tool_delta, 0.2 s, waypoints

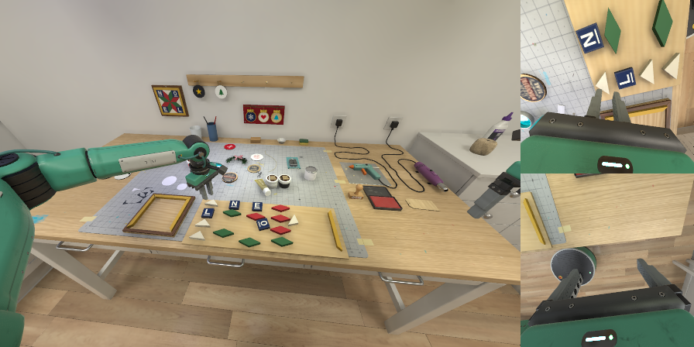R 536 300 249, 0 100 0, 100 0 -3, 110. L -210 486 496, 0 100 0, -50 0 -87, 21. Base. Camera 562, 0 61 79, 100 0 0

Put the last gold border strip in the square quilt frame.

R500500500 L563481500500500517500 B500500500
